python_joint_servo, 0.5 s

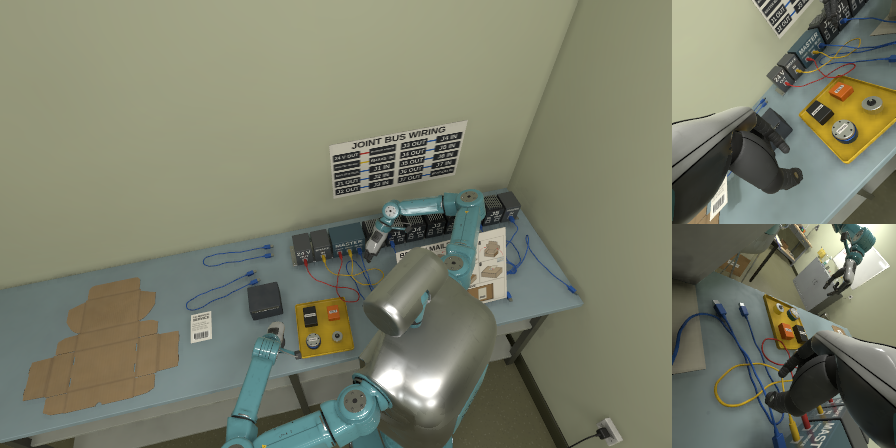R joints 84 78 -98 105 121 -53 -80, 396 -321 113, 11 2 -99, 3 100 2, 15, tips 15 26 124, 15 68 126, 6 44 74. L joints 83 63 -86 127 69 -53 21, 420 174 171, 0 0 -100, -68 73 0, 15, tips 15 -26 124, 15 -68 125, 6 -43 74. Torso joints 354. Base. Camera -127 472 1492, 42 -47 -78, -79 -61 -5
right.servo_j([1.471, 1.367, -1.709, 1.838, 2.105, -0.926, -1.402])
right.gripper.move(0.015)
right.move_thumb(0.015, 0.026, 0.124)
right.move_index(0.015, 0.068, 0.126)
right.move_middle(0.006, 0.044, 0.074)
left.servo_j([1.451, 1.108, -1.502, 2.219, 1.202, -0.917, 0.371])
left.gripper.move(0.015)
left.move_thumb(0.015, -0.026, 0.124)
left.move_index(0.015, -0.068, 0.125)
left.move_middle(0.006, -0.043, 0.074)
torso.move(0.354)
base.move(0.000, 0.000, 0.000)

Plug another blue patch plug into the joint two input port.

right.servo_j([1.458, 1.161, -1.707, 1.802, 2.123, -1.177, -1.779])
right.move_thumb(0.016, 0.026, 0.125)
left.servo_j([1.450, 1.108, -1.502, 2.217, 1.202, -0.916, 0.370])
left.move_thumb(0.016, -0.025, 0.124)
left.move_index(0.016, -0.067, 0.125)
